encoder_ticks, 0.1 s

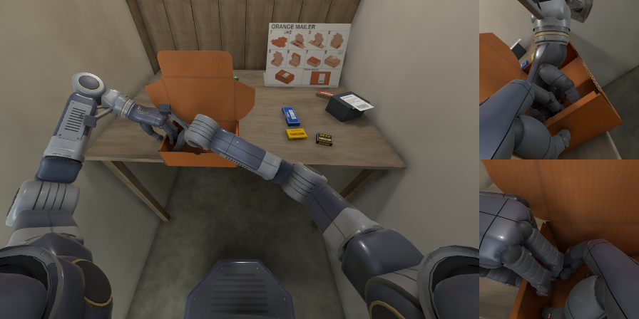R joints -11 64 -57 76 27 -71 97, 528 225 29, 1 68 -74, 98 -15 -13, 44, tips 13 17 125, 23 76 126, 6 76 125, -10 40 66, -22 39 60. L joints 47 74 -52 61 107 -103 -72, 525 253 56, 0 -23 -97, -1 97 -23, 6, tips 16 -38 121, 23 -59 124, 6 -60 124, -10 -43 56, -22 -42 51. Torso joints 367. Base. Head 0 50. Camera 110 1 444, 64 0 -77, 0 -100 0
1922,2776,1399,2915,2355,1237,3155,44,13,17,125,23,76,126,6,76,125,-10,40,66,-22,39,60,2585,2885,1453,2737,3262,880,1228,6,16,-38,121,23,-59,124,6,-60,124,-10,-43,56,-22,-42,51,367,0,0,2048,2049,2615

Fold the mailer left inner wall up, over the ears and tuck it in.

1906,2779,1399,2898,2352,1245,3160,43,17,18,124,25,76,126,6,77,125,-10,40,66,-21,39,59,2586,2878,1455,2739,3265,883,1226,0,19,-61,110,21,-48,119,6,-48,117,-10,-43,56,-21,-42,51,366,0,0,2048,2049,2615
